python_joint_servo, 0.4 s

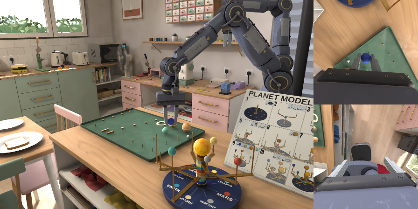R joints -19 6 15 91 -18 94 34, 354 -131 1247, 0 0 -100, 0 -100 0, 110. L joints 11 34 -39 83 8 55 75, 424 517 974, 0 0 -100, 85 53 0, 28. Torso joints 577. Base. Camera 37 1325 1317, 47 -84 -29, -88 -48 -3
right.servo_j([-0.328, 0.106, 0.255, 1.589, -0.317, 1.646, 0.592])
right.gripper.move(0.110)
left.servo_j([0.196, 0.597, -0.686, 1.456, 0.135, 0.960, 1.316])
left.gripper.move(0.028)
torso.move(0.577)
base.move(0.000, 0.000, 0.000)

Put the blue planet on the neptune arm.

left.servo_j([0.498, 0.691, -0.646, 1.023, 0.208, 1.238, 1.123])
left.gripper.move(0.023)
